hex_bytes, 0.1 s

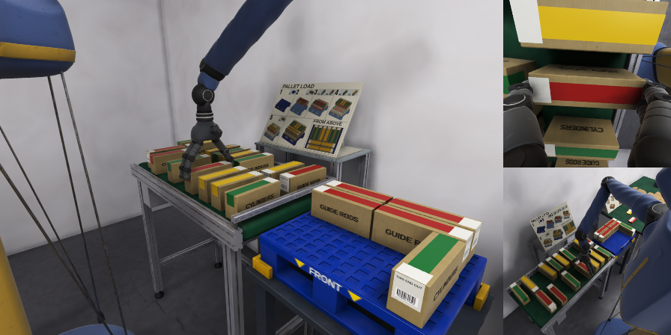R -165 299 962, 0 100 0, -76 0 -65, 152, tips 0 -99 172, 15 98 173, -15 98 173. Base. Camera 372, -1 30 96, 100 2 0

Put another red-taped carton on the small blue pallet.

7F87FC738800800800000800800800800800800800800800800800800
